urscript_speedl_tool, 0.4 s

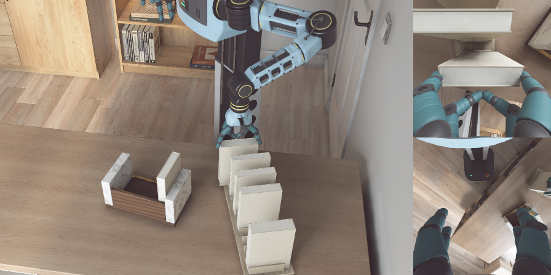R -165 793 1596, 0 100 0, 55 0 -84, 112, tips 19 -66 131, 19 66 131, -19 66 131, -19 -66 131. L 105 1117 1292, -1 100 0, -99 -1 -13, 112, tips 18 68 129, 19 -71 128, -19 -6 124, -19 7 124. Base. Camera 1299, 0 65 76, 100 0 0

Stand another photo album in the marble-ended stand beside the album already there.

speedl(in_tool([-0.001, 0.001, 0.000, 0.00, 0.00, 0.00]), a=5) # right
rq_move(0) # right
set_thumb([0.000, 0.000, 0.000]) # right
set_index([0.000, 0.000, 0.000]) # right
set_middle([0.000, 0.000, 0.000]) # right
set_ring([0.000, 0.000, 0.000]) # right
speedl(in_tool([0.000, 0.001, -0.154, 0.00, 0.00, 0.00]), a=5) # left
rq_move(166) # left
set_thumb([0.000, 0.000, 0.000]) # left
set_index([0.000, 0.000, 0.000]) # left
set_middle([0.000, 0.000, 0.000]) # left
set_ring([0.000, 0.000, 0.000]) # left
set_base([0.000, 0.000, 0.000])
